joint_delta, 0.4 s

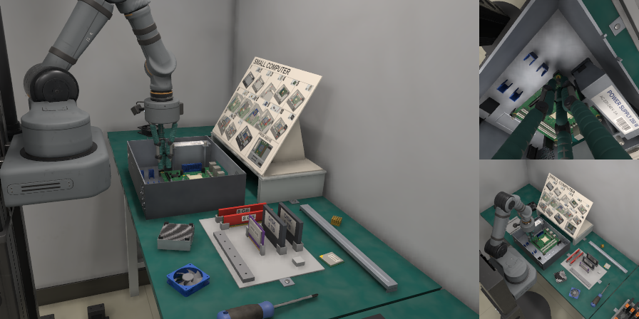R joints -94 80 26 129 -8 27 9, 332 225 44, 2 -1 -100, 1 100 -1, 12. Torso joints 718. Base. Camera 102 -894 491, 37 86 -35, 93 -37 5

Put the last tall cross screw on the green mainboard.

R493503506502492484518498 B500500500
